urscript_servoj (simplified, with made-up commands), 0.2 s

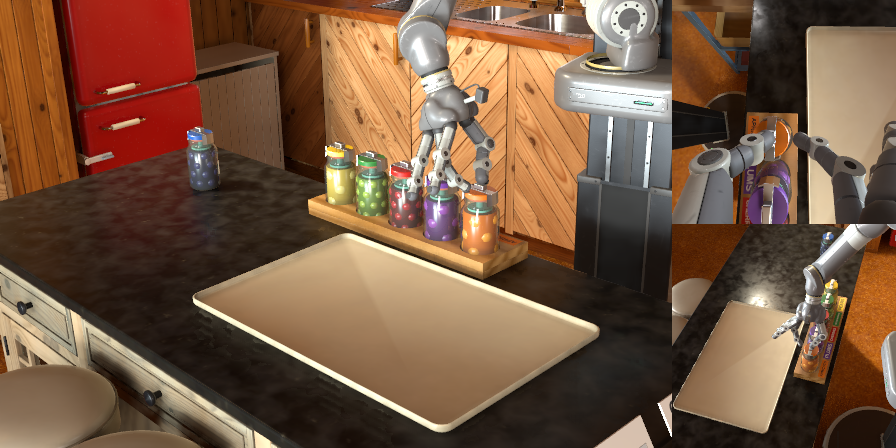R joints 56 28 23 125 6 47 -48, 428 -132 180, 8 42 -90, 97 -24 -3, 24, tips 0 -25 174, 30 125 157, 0 22 178, -30 125 157. Torso joints 923. Base. Camera 1980 683 816, -75 -55 -38, -57 82 -5
servoj([0.9823, 0.4973, 0.4073, 2.1862, 0.1118, 0.8231, -0.8365])
rq_move(215)
set_thumb([0.000, -0.025, 0.174])
set_index([0.030, 0.125, 0.157])
set_middle([0.000, 0.022, 0.178])
set_ring([-0.030, 0.125, 0.157])
set_torso([0.923])
set_base([0.000, 0.000, 0.0000])

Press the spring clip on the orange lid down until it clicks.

servoj([0.9894, 0.5161, 0.4153, 2.1972, 0.1414, 0.7603, -0.8483])
rq_move(216)
set_thumb([0.000, -0.024, 0.176])
set_middle([0.000, 0.023, 0.178])
set_torso([0.921])
set_base([0.000, 0.000, -0.0001])
